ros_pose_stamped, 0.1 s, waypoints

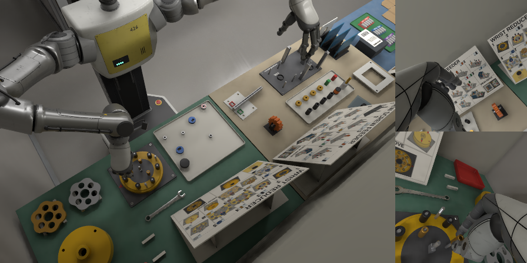R 533 -253 89, 0 0 -100, 82 -57 0, 1, tips 16 38 134, 17 61 136, 7 49 68, -11 46 60. L 591 381 405, 0 0 -100, -100 0 0, 104, tips 9 10 133, 25 -112 135, 7 -113 135, -11 -113 131. Base. Camera 915 -279 1025, -35 31 -88, 60 80 4
right_pose: {position: {x: 0.5327, y: -0.2529, z: 0.0887}, orientation: {x: 0.887, y: 0.461, z: 0.000, w: 0.000}}
right_gripper: {position: 0.0009}
right_thumb: {thumb_x: 0.0165, thumb_y: 0.0380, thumb_z: 0.1341}
right_index: {index_x: 0.0172, index_y: 0.0613, index_z: 0.1355}
right_middle: {middle_x: 0.0067, middle_y: 0.0489, middle_z: 0.0680}
right_ring: {ring_x: -0.0109, ring_y: 0.0462, ring_z: 0.0600}
left_pose: {position: {x: 0.5908, y: 0.3815, z: 0.4048}, orientation: {x: 0.707, y: -0.707, z: -0.001, w: 0.001}}
left_gripper: {position: 0.1037}
left_thumb: {thumb_x: 0.0088, thumb_y: 0.0099, thumb_z: 0.1331}
left_index: {index_x: 0.0249, index_y: -0.1125, index_z: 0.1348}
left_middle: {middle_x: 0.0065, middle_y: -0.1126, middle_z: 0.1353}
left_ring: {ring_x: -0.0113, ring_y: -0.1132, ring_z: 0.1313}
base: {forward: 0.0000, left: 0.0000, turn_left: 0.000}

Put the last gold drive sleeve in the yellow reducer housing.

right_pose: {position: {x: 0.5325, y: -0.2541, z: 0.0858}, orientation: {x: 0.887, y: 0.461, z: 0.000, w: 0.000}}
right_gripper: {position: 0.0000}
right_thumb: {thumb_x: 0.0174, thumb_y: 0.0525, thumb_z: 0.1294}
right_index: {index_x: 0.0191, index_y: 0.0480, index_z: 0.1307}
right_ring: {ring_x: -0.0109, ring_y: 0.0461, ring_z: 0.0603}
left_pose: {position: {x: 0.5903, y: 0.3813, z: 0.4050}, orientation: {x: 0.707, y: -0.707, z: 0.000, w: 0.000}}
base: {forward: 0.0009, left: 0.0003, turn_left: 0.000}
